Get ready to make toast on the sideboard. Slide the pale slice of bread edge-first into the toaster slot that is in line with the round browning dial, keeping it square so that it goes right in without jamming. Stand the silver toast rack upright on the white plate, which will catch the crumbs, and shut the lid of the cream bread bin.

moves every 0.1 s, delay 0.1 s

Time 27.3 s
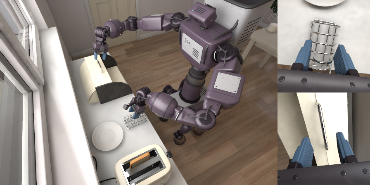C549 R426674481480591463415465460049e485652567 L489714387463591482456500590039e579670350

hold
hold
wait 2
L493483496
L485468490
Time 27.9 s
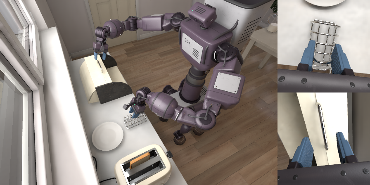C549 R426674481480591463415465460049e485652567 L489714387464591482456500590034e579670350

L475467484
L469479480
L463487477
L461492476
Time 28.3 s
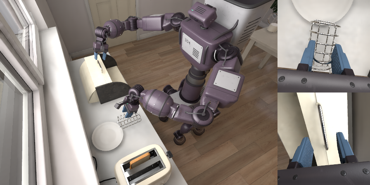C549 R426674481480591463415465460049e485652567 L477702379464592482456500590034e573663350

L462496476
L462499476499500501500
L462502476
L462503476
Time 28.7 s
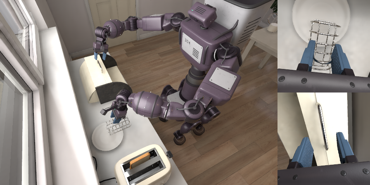C549 R426674481480591463415465460049e485652567 L461701369464591482456500590034e563660356

L464504477
L466504479
L476503486
L489501494
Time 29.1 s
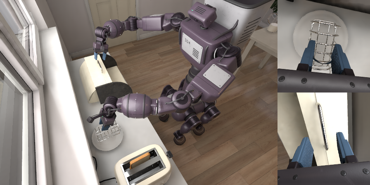C549 R426674481480591463415465460049e485652567 L446703359464592482456500590034e550657368

hold
L501499500
R500500500
hold
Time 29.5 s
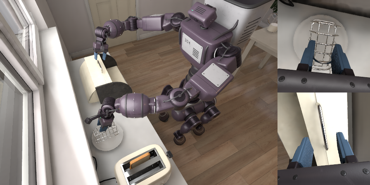C549 R426674481480591463415465460049e485652567 L445704358463591482456500590034e548656372

L500505501
L501514502
L501518503
L501514501
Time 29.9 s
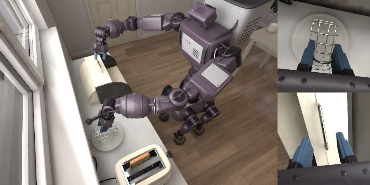C549 R426674481480591463415465460049e485652567 L445707359463591482456500590034e548657372

L500508500
L500506501500500500524
L500505501
hold
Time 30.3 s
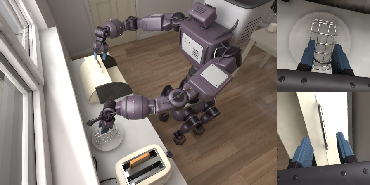C549 R426674481480591463415465460049e485652567 L445711359463591482456500590034e548659374

hold
hold
hold
hold
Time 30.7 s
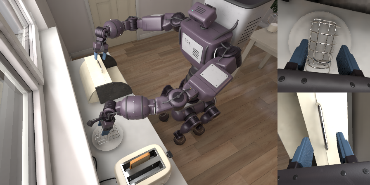C549 R427674481480591463415465460049e485652567 L445711359463591482456500590058e548659374

hold
hold
R500501500500500500492 L501497501500500500505
R497510497 L508484503
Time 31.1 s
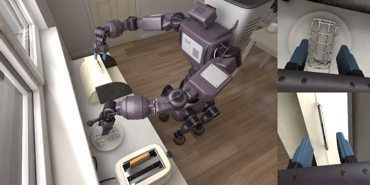C549 R426674481480591463415465460049e485652567 L445712359463591482456500590058e548659374

R495520494500501500485 L517470505500500500509
R495524492 L524465505
R495523492 L528467506500500500512
R495519494 L530470505
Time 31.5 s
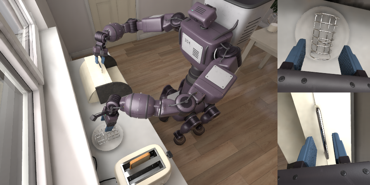C549 R424682478480591464415465461034e485656564 L453699361463591481456501590071e554657364

R497514495500500500473 L533472504
R499507497 L536475503501500499500
R500502499 L535478502
L522486501
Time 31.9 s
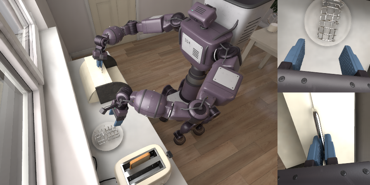C549 R423687476480591464414466461008e485658562 L467688363463591481456500590070e566654352

hold
hold
hold
R516501506496499504500
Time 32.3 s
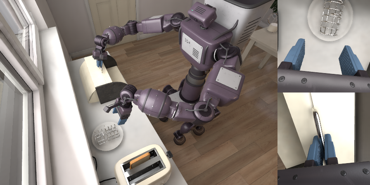C549 R423687476480591464414466461008e485658562 L470686363463591482456500590070e570653349

R532503513492498509500
R541507518490498510500e528513549 L502498501
R540510517490497510500
R538514515490497510500 L500501499
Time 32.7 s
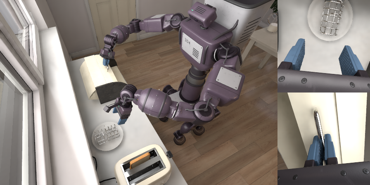C549 R435689482470583454420452464008e491661575 L471685363463591482456500590070e570653349

R537517515489496510500
R536521515489496510500
R534523514490496510500
R532526513490496510500
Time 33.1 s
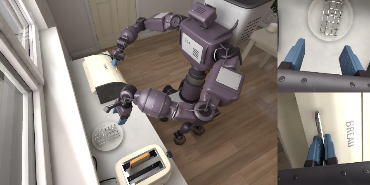C549 R450697488461570441431435469008e505666592 L471685363463591482456500590070e570653349

R529529511490495510500
R527532510490495510500
R525533509491495510500
R522536508491495510500
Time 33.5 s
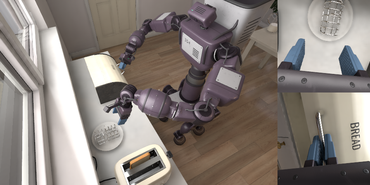C549 R461710493455555430444421474008e520674602 L470685363463591482456500590070e570653349

R519536507491495510500
R515533505493496509500e527523501
R512527504494496507516e520517500
R508516503
